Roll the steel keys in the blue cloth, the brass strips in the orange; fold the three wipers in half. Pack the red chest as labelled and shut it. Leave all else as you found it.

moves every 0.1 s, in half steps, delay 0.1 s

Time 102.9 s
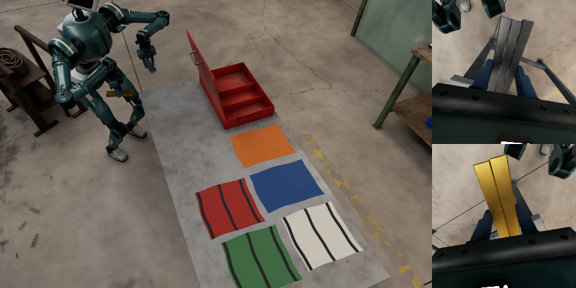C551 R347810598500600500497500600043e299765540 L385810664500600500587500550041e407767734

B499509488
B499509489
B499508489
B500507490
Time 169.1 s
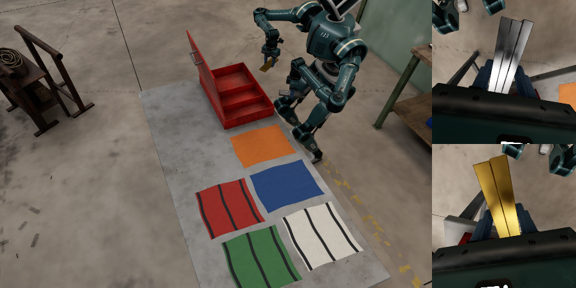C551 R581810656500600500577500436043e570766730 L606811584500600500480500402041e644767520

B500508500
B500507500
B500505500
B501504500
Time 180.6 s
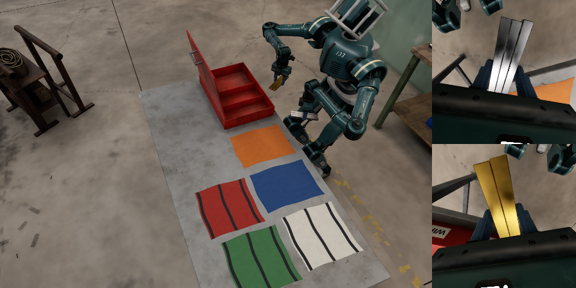C551 R591811613500600500577500436043e580766687 L615811540500600500480500402041e653767477

B501505500
B501506500
B501507500
B501508500
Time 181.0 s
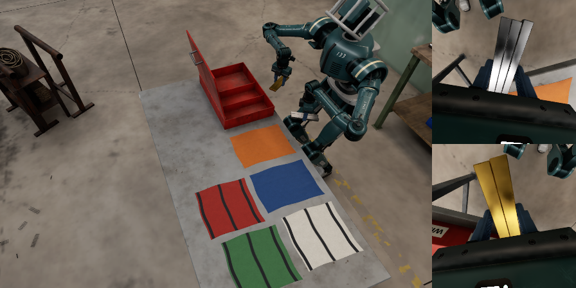C551 R591811611500600500577500436043e580766684 L616811538500600500480500402041e654767475

B501509500
B501509500
B501510500
B501510500
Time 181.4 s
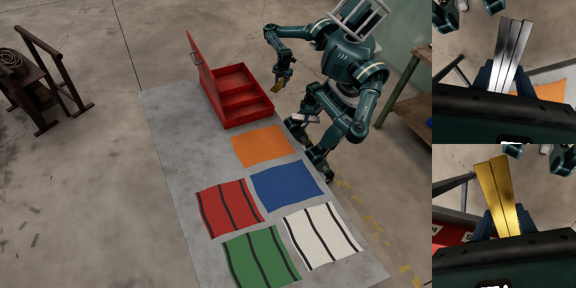C551 R592811607500600500577500436043e581766680 L617811534500600500480500402041e655767471

B501510500
B501509500
B501508500
B501507500
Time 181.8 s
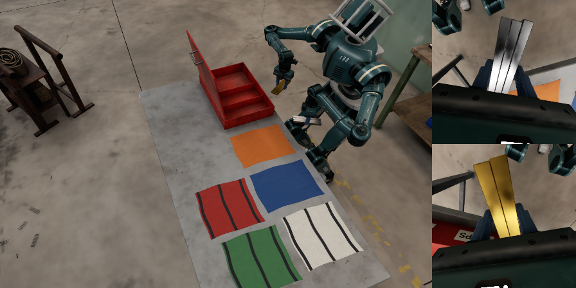C551 R593811602500600500577500436043e582766676 L618811530500600500480500402041e656767467

B501507500
B501505500
B501504500
hold
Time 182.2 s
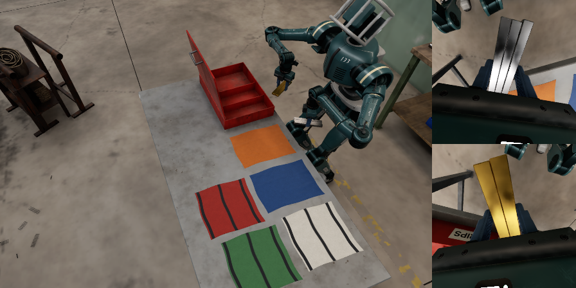C551 R593811600500600500577500436043e583766674 L618811528500600500480500402041e656767464

hold
B500501500
B500503500
B500505500
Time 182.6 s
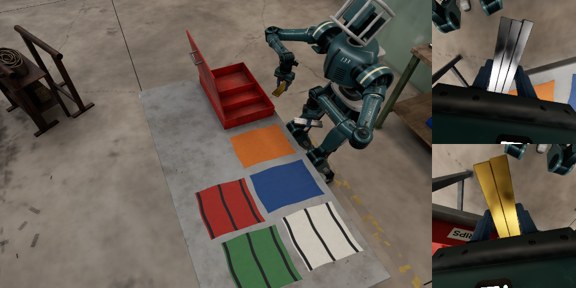C551 R594811599500600500577500436043e583766673 L618811527500600500480500402041e656767463

B501506500
B501507500
B501508500
B501509500
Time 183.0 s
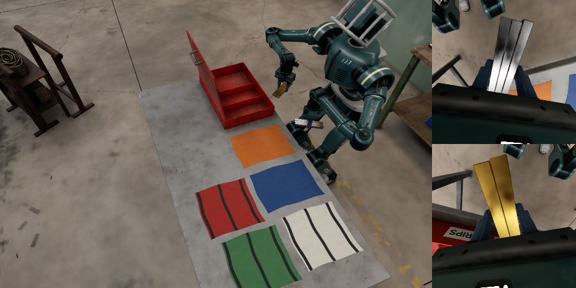C551 R594811597500600500577500436043e584766670 L619811524500600500480500402041e657767461

B501510500
B501510500
B501510500
B501509500
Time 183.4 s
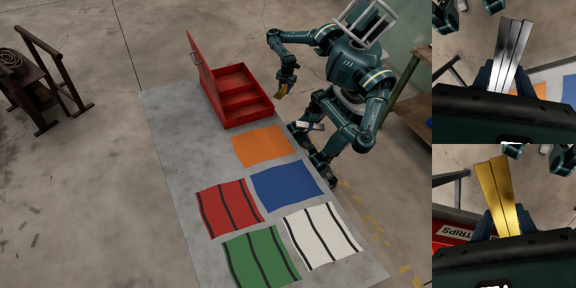C551 R595811592500600500577500436043e585766666 L620811520500600500480500402041e658767456

B501509500
B501508500
B501508500
B501506500
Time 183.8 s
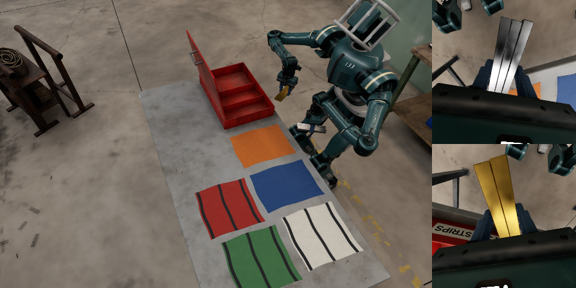C551 R596811588500600500577500436043e585766662 L621811516500600500480500402041e659767453

B501505500
B501503500
hold
B500501500
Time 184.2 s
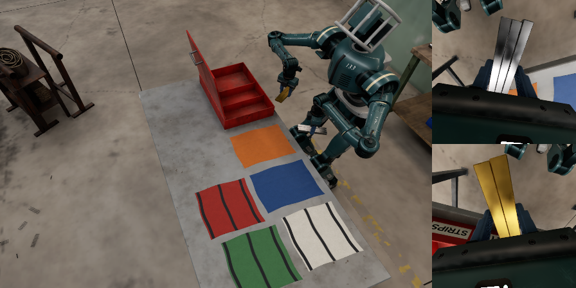C551 R596811586500600500577500436043e586766661 L621811514500600500480500402041e659767451

B500502500
B500503500
B501505500
B501506500
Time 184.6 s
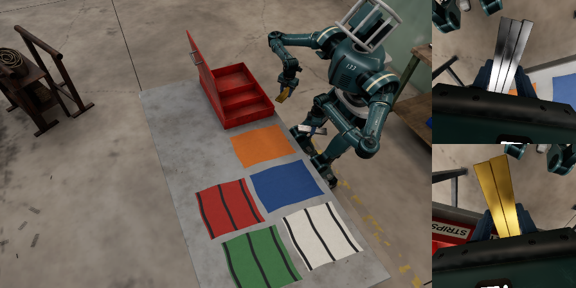C551 R597811585500600500577500436043e586766659 L621811513500600500480500402041e659767450

B501507500
B501508500
B501510500
B501510500
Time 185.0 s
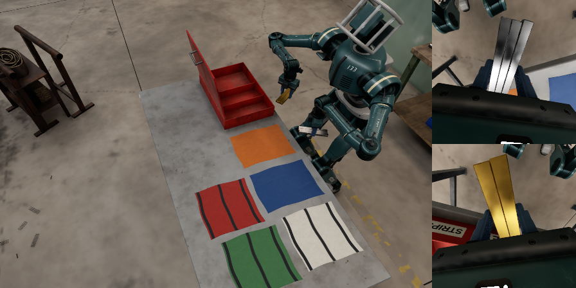C551 R597811582500600500577500436043e587766656 L622811509500600500480500402041e660767446

B501510500
B501510500
B501510500
B501509500
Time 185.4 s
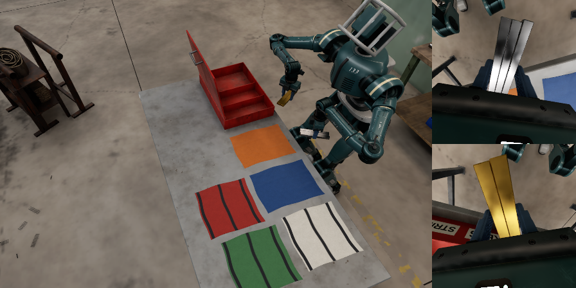C551 R598811578500600500577500436043e588766651 L623811506500600500480500402041e661767442

B501508500
B501507500
B501506500
B501504500
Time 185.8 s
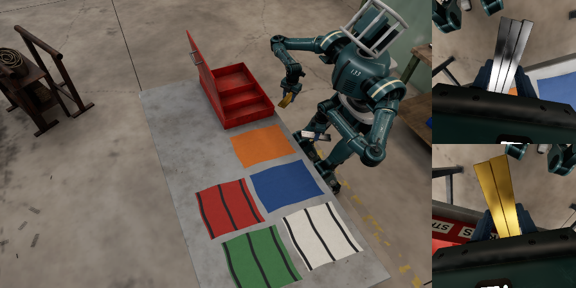C551 R599811574500600500577500436043e588766648 L624811502500600500480500402041e662767439

B501503500
hold
hold
B500502500
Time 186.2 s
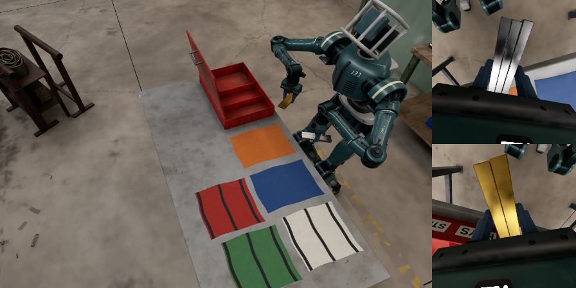C551 R599811573500600500577500436043e588766647 L624811501500600500480500402041e662767438

B500504500
B500505500
B501506500
B501507500
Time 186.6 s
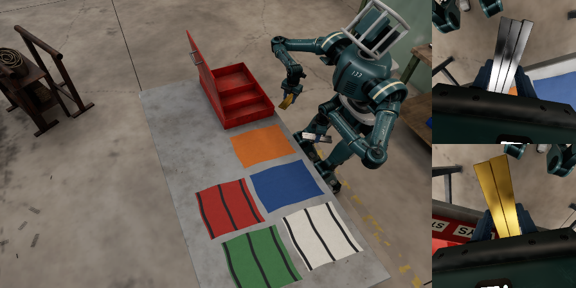C551 R600811572500600500577500436043e589766645 L624811499500600500480500402041e662767436

B501509500
B501510500
B501510500
B501509500
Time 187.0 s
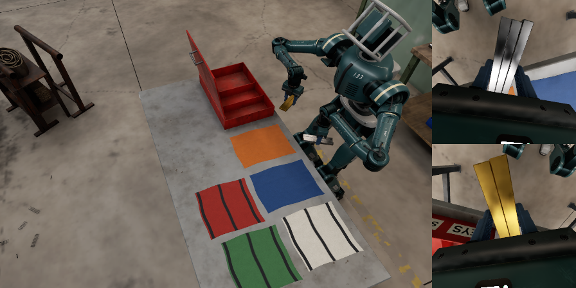C551 R601811567500600500577500436043e590766641 L625811495500600500480500402041e663767432

B501509500
B502510500
B502509500
B501508500
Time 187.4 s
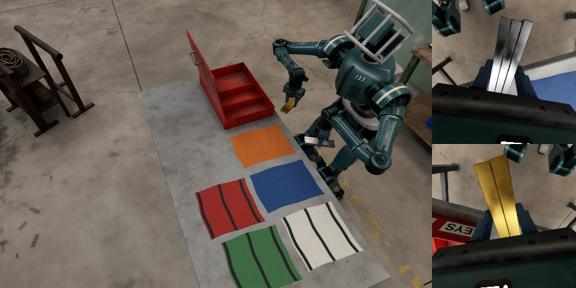C551 R601811564500600500577500436043e591766637 L626811491500600500480500402041e664767428

B500507500
B500506500
B501504500
B501503500
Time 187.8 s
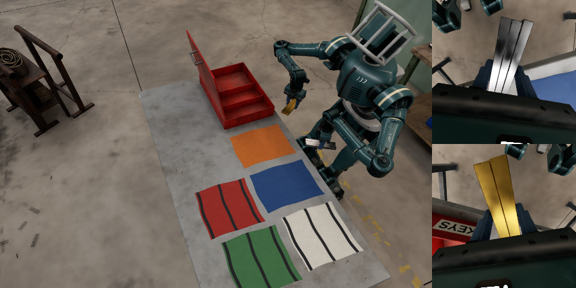C551 R602811561500600500577500436043e591766635 L627811488500600500480500402041e665767425

hold
hold
B500502500
B500504500
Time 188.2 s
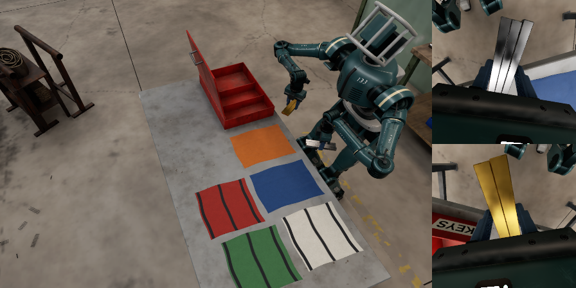C551 R602811560500600500577500436043e591766634 L627811488500600500480500402041e665767424

B501505500
B501506500
B501508500
B501509500
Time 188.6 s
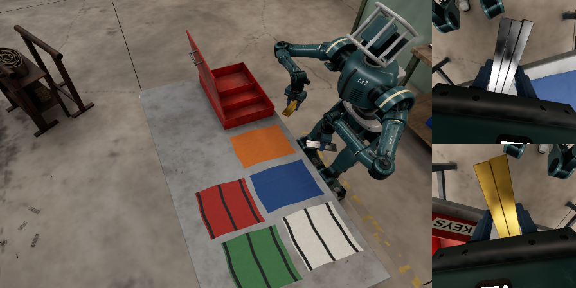C551 R602811558500600500577500436043e592766631 L627811486500600500480500402041e665767422

B501509500
B501510500
B501510500
B501510500
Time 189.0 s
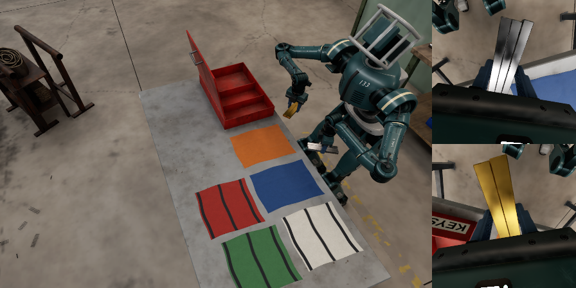C551 R604811553500600500577500436043e593766627 L628811481500600500480500402041e666767417

B501509500
B502509500
B501508500
B501507500
